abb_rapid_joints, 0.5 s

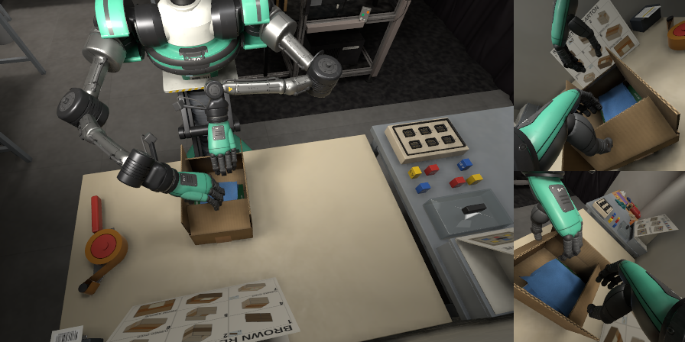R joints 83 22 -61 67 96 -81 -52, 576 -24 1016, 6 0 -100, -3 100 0, 46, tips 15 17 124, 21 77 125, 4 77 125, -12 78 121, -28 79 109. L joints 81 37 -81 127 40 -94 83, 435 30 962, 5 0 -100, -100 3 -5, 59, tips 15 -8 123, 21 -82 125, 4 -82 125, -13 -82 121, -27 -83 109. Torso joints 259. Base. Camera 924 59 1711, -50 9 -86, 17 98 0
T_ROB_R: MoveAbsJ [83.2,21.8,-61.0,66.8,95.9,-80.9,-52.2], vmax, fine, tool0;
T_ROB_R: g_MoveTo 45.7;
T_ROB_R: Set_thumb [15.5,16.6,124.2];
T_ROB_R: Set_index [21.2,77.2,125.3];
T_ROB_R: Set_middle [4.3,77.4,125.0];
T_ROB_R: Set_ring [-12.3,77.7,121.4];
T_ROB_R: Set_little [-27.6,79.5,109.4];
T_ROB_L: MoveAbsJ [81.2,36.9,-81.3,127.3,40.1,-93.6,83.3], vmax, fine, tool0;
T_ROB_L: g_MoveTo 58.8;
T_ROB_L: Set_thumb [14.6,-8.2,123.4];
T_ROB_L: Set_index [21.0,-81.8,125.2];
T_ROB_L: Set_middle [3.9,-82.1,125.0];
T_ROB_L: Set_ring [-12.8,-82.3,121.5];
T_ROB_L: Set_little [-27.0,-83.3,109.3];
Set_torso [258.8];
Set_base [0.0,0.0,0.0];

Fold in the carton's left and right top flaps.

T_ROB_R: MoveAbsJ [82.2,27.0,-59.0,71.4,98.3,-84.7,-52.5], vmax, fine, tool0;
T_ROB_R: g_MoveTo 45.5;
T_ROB_R: Set_thumb [14.8,17.0,124.2];
T_ROB_R: Set_index [21.4,76.4,125.2];
T_ROB_R: Set_middle [4.3,77.6,125.1];
T_ROB_R: Set_ring [-12.3,78.1,121.4];
T_ROB_R: Set_little [-27.8,79.8,109.4];
T_ROB_L: MoveAbsJ [81.5,37.2,-81.9,127.7,37.0,-93.1,83.5], vmax, fine, tool0;
T_ROB_L: g_MoveTo 73.7;
T_ROB_L: Set_thumb [15.3,1.3,123.9];
T_ROB_L: Set_index [21.1,-90.1,125.2];
T_ROB_L: Set_middle [3.8,-90.6,125.0];
T_ROB_L: Set_ring [-12.8,-91.1,121.5];
T_ROB_L: Set_little [-27.2,-92.6,107.8];
Set_base [0.0,-0.1,0.0];
